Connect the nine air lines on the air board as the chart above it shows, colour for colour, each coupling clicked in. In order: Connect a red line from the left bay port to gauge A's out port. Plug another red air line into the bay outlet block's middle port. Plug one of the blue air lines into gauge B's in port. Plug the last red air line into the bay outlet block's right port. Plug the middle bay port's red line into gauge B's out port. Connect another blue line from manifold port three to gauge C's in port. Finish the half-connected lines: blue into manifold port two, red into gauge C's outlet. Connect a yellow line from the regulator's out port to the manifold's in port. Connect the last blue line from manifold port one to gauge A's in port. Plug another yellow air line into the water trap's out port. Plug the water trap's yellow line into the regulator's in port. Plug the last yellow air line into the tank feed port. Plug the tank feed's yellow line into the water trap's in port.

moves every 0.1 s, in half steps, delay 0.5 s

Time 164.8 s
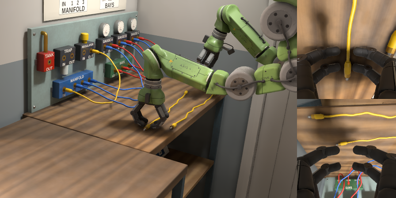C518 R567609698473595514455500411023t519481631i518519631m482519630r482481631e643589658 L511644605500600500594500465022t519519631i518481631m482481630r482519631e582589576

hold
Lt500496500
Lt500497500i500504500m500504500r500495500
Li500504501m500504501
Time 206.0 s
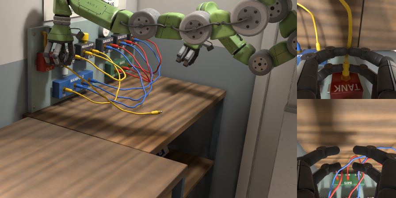C518 R546609707473595514455500411023t519481631i518519631m482519630r482481631e621591669 L427599617498599489457489410000t518509630i518494630m482488629r482511629e501552602

L514476498t500499500i500501500r500499500
L523468495500502500500
L535464494500508500500
L549460498500518500500
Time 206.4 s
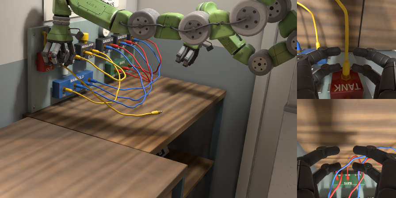C518 R546609707473595514455500411023t519481631i518519631m482519630r482481631e621591669 L426599617498599489457489410023t518520630i518480630m482480631r482520631e501551602

L566468506502534498500
L579478510502548496500
L587490515502558498500
L591500517502564502500
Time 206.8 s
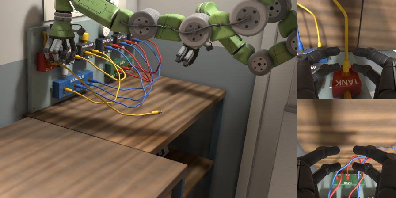C518 R546609707473595514455500411023t519481631i518519631m482519630r482481631e621590669 L429593616497599489456489411022t518519631i518481631m482481631r482519631e503553602

Re498502502 L590508519501566506500e592520487
L590512521503568508500e593530485
L588514519503568510500
L588518519501566510500
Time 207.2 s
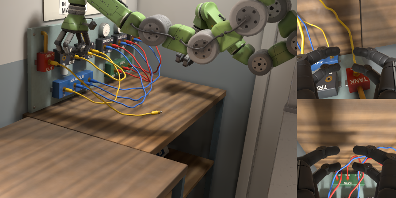C518 R546609707473595514455500411023t519481631i518519631m482519630r482481631e621590669 L443588618494600492433490427022t518519631i518481631m482481631r482519631e517556600

L588518519499566512500
L588522519497566512500
L588524519497566512500
L588524521495566509500
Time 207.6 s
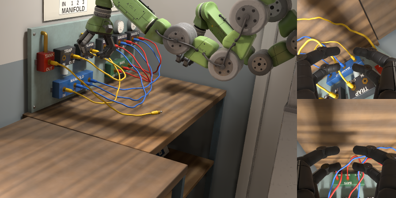C518 R546609707473595514455500411023t519481631i518519631m482519630r482481631e621591669 L459589621485599498409486462022t518519631i518481631m482481631r482519631e533562597

L586524521491564507500
L584528519490564503500
L578540518490558499500
Re500498500 L568556517490552499500e545534479
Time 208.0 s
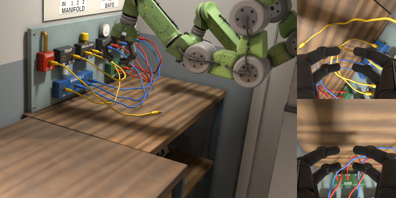C518 R546609707473595514455500411023t519481631i518519631m482519630r482481631e621591669 L478593625476597507403476509022t518519631i518481631m482481631r482519631e550576593

L555580513489542495500
L541598509487530488500e530526484
L527602507486520484500e520510488
L516594504486514482500e504506499
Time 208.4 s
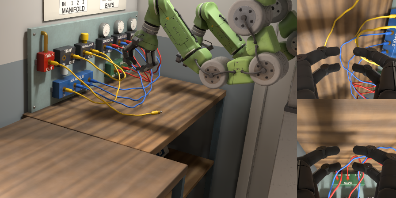C518 R546609707473595514455500411023t519481631i518519631m482519630r482481631e621591669 L496598629474596514421471554022t518519631i518481631m482481631r482519631e564585589

L508570503484508480500
L504544502485504478500
L502520500490502487500
L502504498497500496500
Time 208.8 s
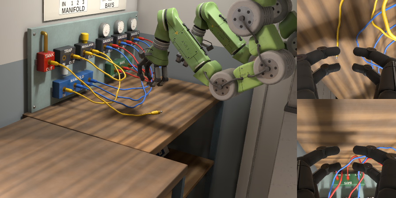C518 R546609707473595514455500411023t519481631i518519631m482519630r482481631e621590669 L509617633484598511442481579022t518519631i518481631m482481631r482519631e573593584

L502498498
hold
L502500498
L502510500
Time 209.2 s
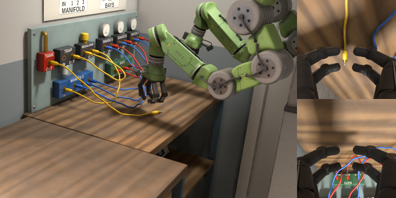C518 R546609707473595514455500411023t519481631i518519631m482519630r482481631e621590669 L511630633498600501445498583022t518519631i518481631m482481631r482519631e570592587

L502522500
L504534499502498500500
L504542497502496502500
L504542497
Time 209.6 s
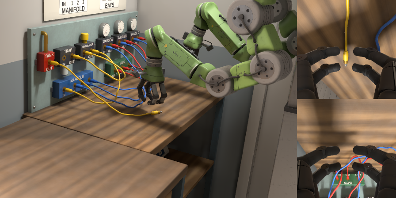C518 R546609707473595514455500411023t519481631i518519631m482519630r482481631e621590669 L511631633500600500445500583022t518519631i518481631m482481631r482519631e569591588

L502536498
L502526500
L502516500
hold
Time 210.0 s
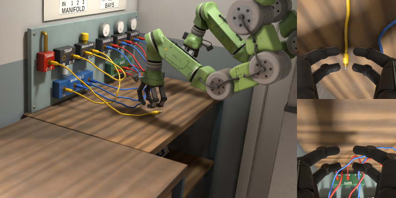C518 R546609707473595514455500411023t519481631i518519631m482519630r482481631e621590669 L511637633500600500444500583022t518519631i518481631m482481631r482519631e570596587

L502504498
hold
hold
Lt500496500i500505500m500505500r500495500
